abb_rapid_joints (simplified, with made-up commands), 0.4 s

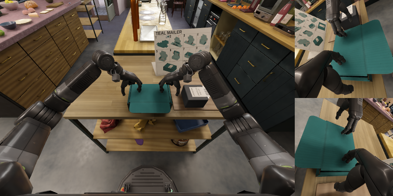R joints 51 25 -32 92 64 -93 -21, 501 -122 950, -8 -6 -99, 46 88 -9, 69, tips 15 5 125, 24 89 126, 6 89 125, -10 40 66, -22 39 60. L joints 61 30 -51 91 73 -81 -14, 502 87 952, -9 5 -99, -45 89 9, 71, tips 15 -4 124, 24 -90 126, 6 -90 125, -10 -40 66, -21 -39 60. Torso joints 313. Base. Head 0 49. Camera 84 0 1400, 64 0 -77, 0 -100 0
T_ROB_R: MoveAbsJ [50.8,25.3,-32.4,92.5,64.1,-92.8,-21.0], v10, fine, tool0;
T_ROB_R: g_MoveTo 68.7;
T_ROB_R: Set_thumb [15.1,5.0,124.5];
T_ROB_R: Set_index [23.9,88.5,125.7];
T_ROB_R: Set_middle [5.9,89.0,125.1];
T_ROB_R: Set_ring [-9.7,40.0,66.1];
T_ROB_R: Set_little [-21.7,39.2,59.8];
T_ROB_L: MoveAbsJ [61.0,30.0,-50.9,91.2,73.4,-80.6,-14.1], v10, fine, tool0;
T_ROB_L: g_MoveTo 70.9;
T_ROB_L: Set_thumb [14.6,-4.1,124.5];
T_ROB_L: Set_index [23.9,-90.1,125.6];
T_ROB_L: Set_middle [5.7,-90.0,125.2];
T_ROB_L: Set_ring [-10.2,-40.3,65.9];
T_ROB_L: Set_little [-21.1,-38.8,59.9];
Set_torso [313.3];
Set_base [0.0,0.0,0.0];
Set_head [0.0,48.7];

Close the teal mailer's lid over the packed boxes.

T_ROB_R: MoveAbsJ [50.8,25.3,-32.4,92.4,64.1,-92.9,-21.0], v10, fine, tool0;
T_ROB_R: Set_thumb [15.1,5.7,124.5];
T_ROB_R: Set_index [23.9,88.4,124.7];
T_ROB_R: Set_middle [6.7,88.9,125.1];
T_ROB_R: Set_ring [-9.7,40.3,65.7];
T_ROB_R: Set_little [-21.6,39.2,59.9];
T_ROB_L: MoveAbsJ [58.9,31.1,-52.1,106.6,62.1,-79.0,8.6], v200, fine, tool0;
T_ROB_L: g_MoveTo 96.0;
T_ROB_L: Set_thumb [14.6,11.9,123.5];
T_ROB_L: Set_index [24.0,-106.0,124.4];
T_ROB_L: Set_middle [5.7,-107.0,125.2];
T_ROB_L: Set_ring [-10.2,-40.2,65.3];
T_ROB_L: Set_little [-20.7,-38.7,60.0];
Set_base [0.0,0.2,0.0];
Set_head [0.1,48.6];
